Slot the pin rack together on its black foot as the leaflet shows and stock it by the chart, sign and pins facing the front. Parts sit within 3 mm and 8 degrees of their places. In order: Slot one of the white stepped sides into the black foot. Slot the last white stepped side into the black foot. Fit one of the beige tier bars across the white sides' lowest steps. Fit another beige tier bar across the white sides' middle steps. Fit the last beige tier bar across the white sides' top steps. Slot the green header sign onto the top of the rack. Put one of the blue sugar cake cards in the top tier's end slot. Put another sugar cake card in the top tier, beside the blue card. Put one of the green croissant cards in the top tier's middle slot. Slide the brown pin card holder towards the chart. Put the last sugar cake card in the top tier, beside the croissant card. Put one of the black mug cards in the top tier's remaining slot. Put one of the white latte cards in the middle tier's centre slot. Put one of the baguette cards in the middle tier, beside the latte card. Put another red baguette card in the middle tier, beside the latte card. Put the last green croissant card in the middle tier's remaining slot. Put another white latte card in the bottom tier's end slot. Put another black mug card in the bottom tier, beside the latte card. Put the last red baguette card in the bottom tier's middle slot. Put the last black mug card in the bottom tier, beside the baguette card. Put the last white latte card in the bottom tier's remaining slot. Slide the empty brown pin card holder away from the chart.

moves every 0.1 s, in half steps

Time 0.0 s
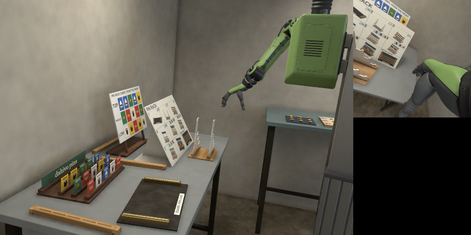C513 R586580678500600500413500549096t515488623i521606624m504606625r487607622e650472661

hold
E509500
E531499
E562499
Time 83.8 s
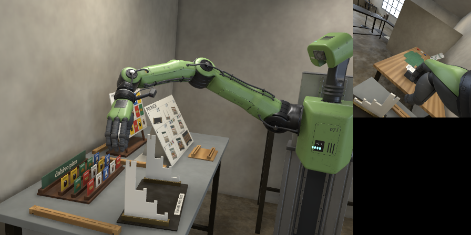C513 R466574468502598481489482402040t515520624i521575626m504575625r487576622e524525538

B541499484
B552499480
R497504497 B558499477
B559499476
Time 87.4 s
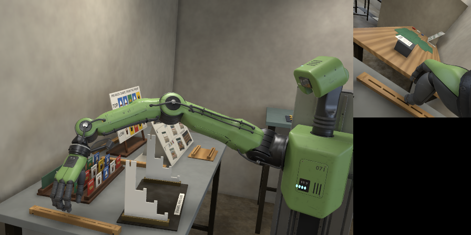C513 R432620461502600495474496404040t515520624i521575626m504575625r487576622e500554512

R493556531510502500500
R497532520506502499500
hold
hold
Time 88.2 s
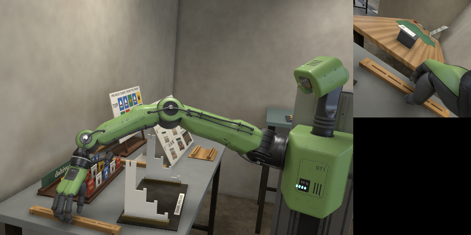C513 R431631465501600500472500404040t515520624i521575626m504575625r487576622e499558513

R502528500501502504500
R502516500
hold
hold
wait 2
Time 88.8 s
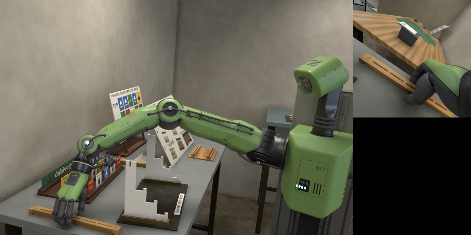C513 R431634465499600500471500404040t515520624i521575626m504575625r487576622e498559513

Rt500507500i500493500m500492500r500494500
Rt500514500i500490500m500491500r500491500
Ri500490500
Rt500508500
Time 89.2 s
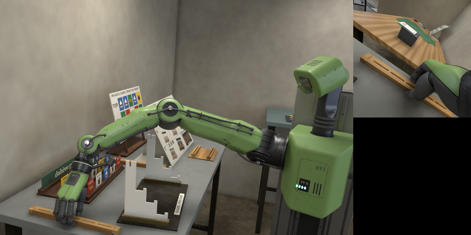C513 R431634465499600500471500404021t515530625i521566626m504567625r487567622e498559513

Rt500508499i500495499
R500500500t500511498i500492498m500498499
Rt500513496i500490497m500497499
Rt500516495i500488496m500496499r500499499
Ri500486496m500495499
Rt500517495i499485495r500498499
hold
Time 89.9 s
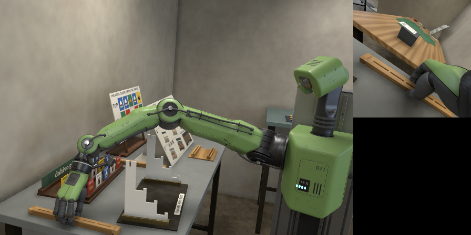C513 R431634465499600500471500404019t515532625i522565626m504566626r487567621e498559513

hold
R500488500498500498500
R500476500499498496500
R500468500
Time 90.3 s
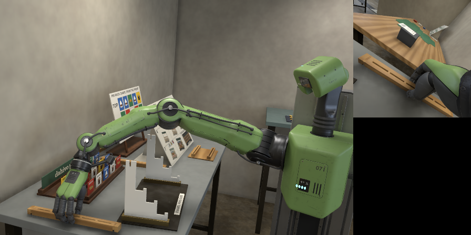C513 R431631465501600500471500404019t514531625i521564625m504566626r487567621e498559513

R500468500498498498500e502494498
R500480500498498498500
R500494500
hold
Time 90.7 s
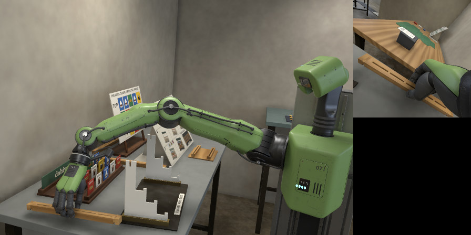C513 R431627465502600499472499404019t514531625i521564625m504566626r487567621e499558513

hold
hold
R500496500
R500488500e500488500
R502478498e500478500
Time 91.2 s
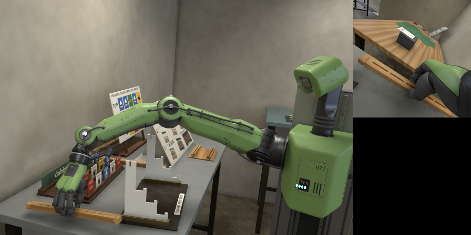C513 R431626465502600499472499404019t514531625i521564625m504566626r487567621e499557513

R502470498e500470500
R502464500e500466500
R500456500e500460500
R500450500e500456500
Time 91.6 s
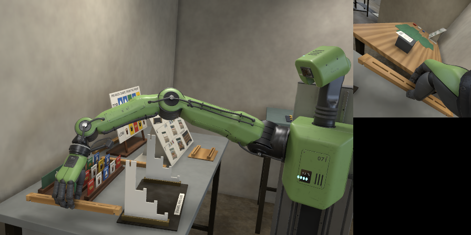C513 R431618465502600499472499404019t514531625i521564625m504566626r487567621e499549512

R502444500e500454498
R502446500e500454500
R502452500e500456500
R502456500e500456500
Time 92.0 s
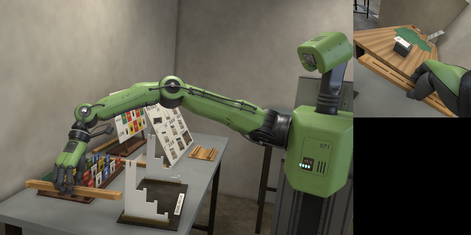C513 R431607465502600499473499404019t514531625i521564625m504566626r487567621e499539512

R502458500e500456500
R502454500e500456500
R502452500e500456500
R502452500e500456500
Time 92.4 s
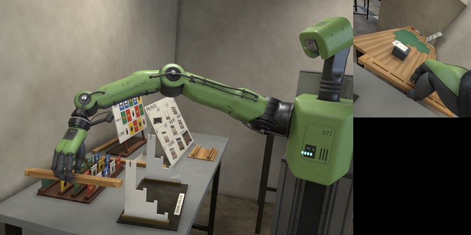C513 R431597465502600499473499404019t514531625i521564625m504566626r487567621e499529512

R502452500e500456500
R502452500e500456500
R502454500e500456500
R502454500e500456500
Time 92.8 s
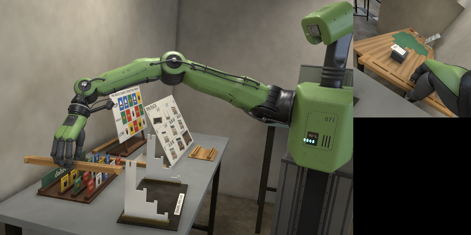C513 R431587465503600499473499404019t514531625i521564625m504566626r487567621e499519512

R502454500e500456500
R502454498e500456500
R502454498e500456500
R502452500e500456500
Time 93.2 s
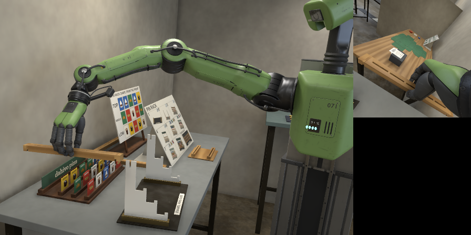C513 R431577465502600499473499404019t514531625i521564625m504566626r487567621e499509512

R502454500e500456500
R502454500e500456500
R502456500e500456500
R502454500e500456500
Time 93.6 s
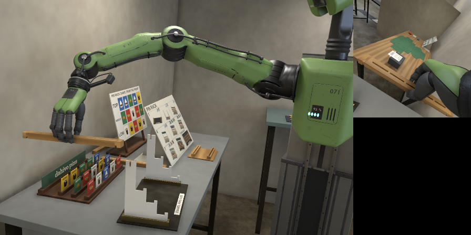C513 R431567465502600499473499404019t514531625i521564625m504566626r487567621e499499512

R502452500e500456500
R502452500e500456500
R502456500e500456500
R502462500e500458502
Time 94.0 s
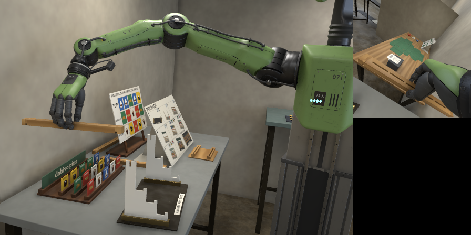C513 R431558465502600499473499404019t514531625i521564625m504566626r487567621e499489512

R502468500e500462502
R500476500e500474500
R500484500e500486500
hold
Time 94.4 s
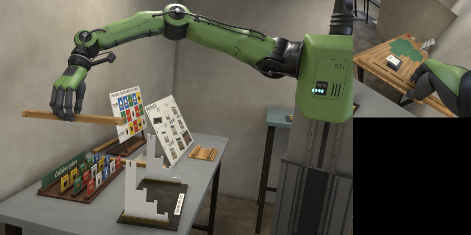C513 R431553465502600499472499404019t514531625i521564625m504566626r487567621e499483513

hold
hold
hold
B499500501
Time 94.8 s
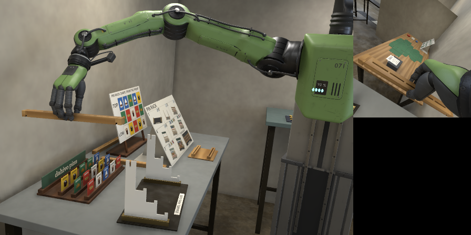C513 R431552465502600499472499404019t514531625i521564625m504566626r487567621e499483513

R500498498 B490500506
B475500515
B462499524
R509492508 B456499529
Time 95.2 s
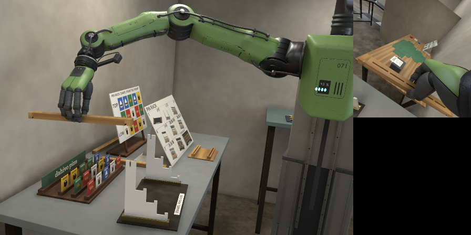C513 R439553465502600499477500403019t514531625i521564625m504566626r487567621e503483516

B457499527
B468499520
R495502497 B484500510
B489500498
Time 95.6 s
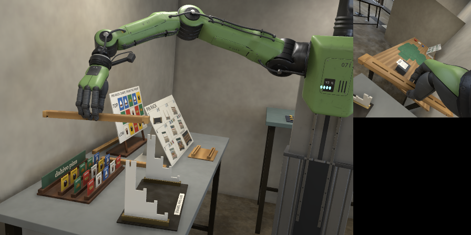C513 R447552467502600499482499402019t514531625i521564625m504566626r487567621e509483520

B478500490
B463500485
B454501483
B454501483
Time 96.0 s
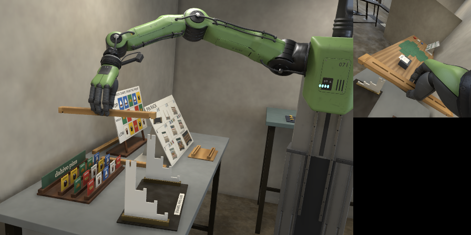C513 R453552490502600499477499403019t514531625i521564625m504566626r487567621e516483537

B463500488
B479500494
hold
hold
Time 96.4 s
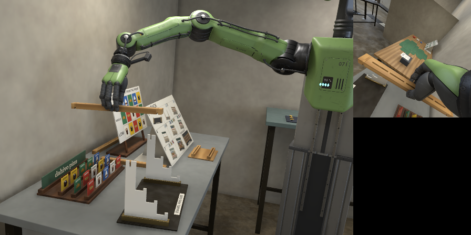C513 R456552499502600499476499403019t514531625i521564625m504566626r487567621e521483550

hold
hold
hold
hold
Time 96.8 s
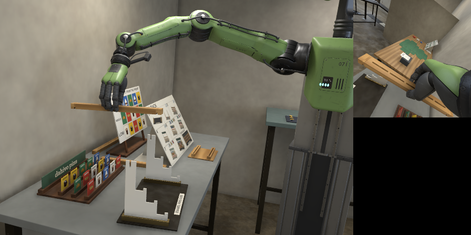C513 R456552500502600499476499403019t514531625i521564625m504566626r487567621e521483549

hold
hold
hold
hold
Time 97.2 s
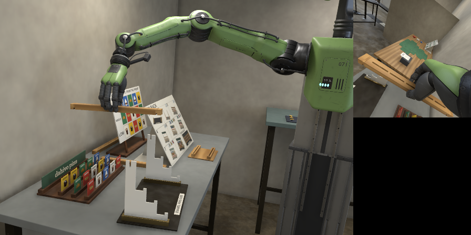C513 R456552499502600499476499403019t514531625i521564625m504566626r487567621e521483549

R514518501492506498500
R527542498483510494500e502516549
R539558492475514495500
R544564487473518494500
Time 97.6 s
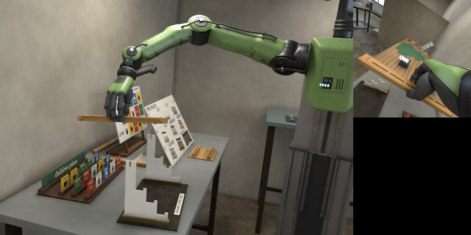C513 R462562497505599485467487406019t514531625i521564625m504566626r487567621e521486558

R549560482476520497500
R550558478478520499500
R545552479481520502500
R538548484485520503500
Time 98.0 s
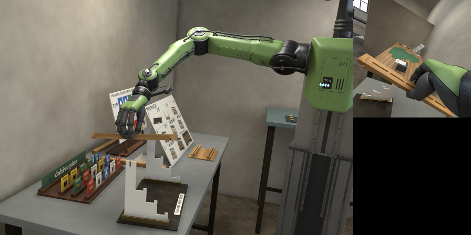C513 R472574492501595470454474415019t514531625i521564625m504566626r487567621e523496571

R535540487489522504500
R535538489492522507500
R535532489494522507500
R535528491494522507500
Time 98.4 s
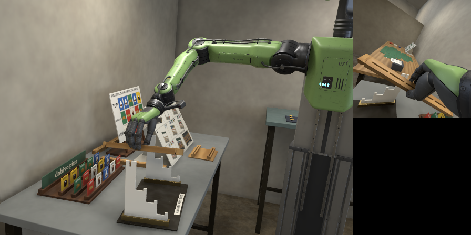C513 R479582490492593465442467426019t514531625i521564625m504566626r487567621e526506579

R531526496495524505500
R531522500497524505500
R534522503499524506500
R536520505497526504500
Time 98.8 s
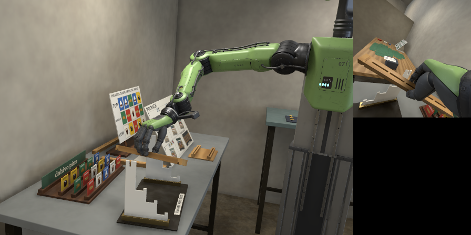C513 R485587490481592465430463439019t514531625i521564625m504566625r487567621e530517585

R537520508498528502500
R539518508498528500500
R541522509499530496500
R541524509499532494500
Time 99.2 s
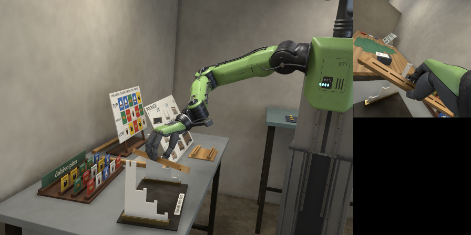C513 R494592492476592469418464457019t514531625i521564625m504566625r487567621e537535589

R540524506500532490500
R538524504501532488500
R538526504503532484500
R540526502506530483500
